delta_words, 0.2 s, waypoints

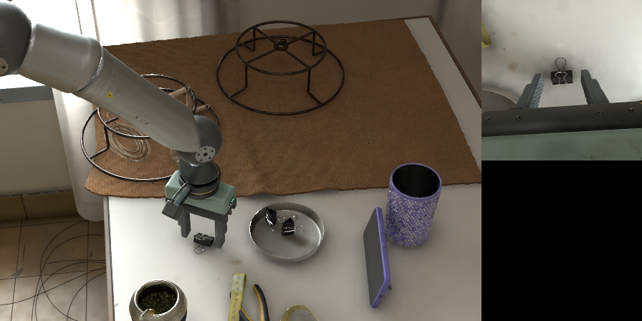R -79 1068 925, -1 100 -1, -93 0 38, 55. Camera 1090, -1 69 72, 100 1 0

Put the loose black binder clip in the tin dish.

R right 1 down 7 near 1 tipaway 0
